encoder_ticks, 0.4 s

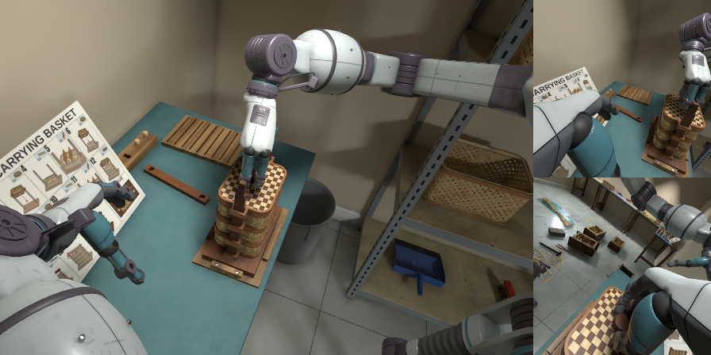R joints 66 46 -52 105 95 -79 -48, 600 -129 230, 1 0 -100, -11 99 0, 26, tips 19 35 153, 34 82 155, 8 79 153. L joints 75 39 -57 74 110 -75 -17, 742 133 256, -47 -35 -81, -61 80 0, 119, tips 21 26 145, 30 -142 146, 5 -143 148. Torso joints 541. Base. Camera 487 456 795, 10 -71 -69, -95 -28 15
2795,2577,1451,3248,3127,1153,1502,26,19,35,153,34,82,155,8,79,153,2903,2488,1394,2886,3301,1199,1858,119,21,26,145,30,-142,146,5,-143,148,541,0,0,2048

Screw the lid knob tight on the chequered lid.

2863,2477,1405,3117,3227,899,1117,25,19,35,153,34,81,155,8,79,154,2903,2489,1394,2888,3301,1199,1859,119,22,26,145,30,-142,146,6,-142,148,541,0,0,2048
